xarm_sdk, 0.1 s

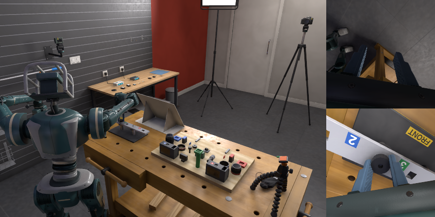R 574 -316 103, -1 1 -100, -9 -100 -1, 30. L 557 283 145, 0 0 -100, 93 -36 0, 50. Base. Camera -1198 -402 969, 91 -14 -40, -15 -99 -1
right.set_servo_cartesian([573.8, -316.3, 102.6, -179.4, 0.8, -5.2])
right.set_gripper_position(230)
left.set_servo_cartesian([557.2, 282.8, 145.1, 180.0, 0.0, 68.9])
left.set_gripper_position(384)
base.move(0.0, 0.0, 0.0)

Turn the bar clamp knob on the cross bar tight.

right.set_servo_cartesian([574.6, -317.3, 103.6, -179.2, 0.3, -36.2])
right.set_gripper_position(190)
left.set_servo_cartesian([557.7, 282.6, 145.2, 180.0, 0.0, 68.9])
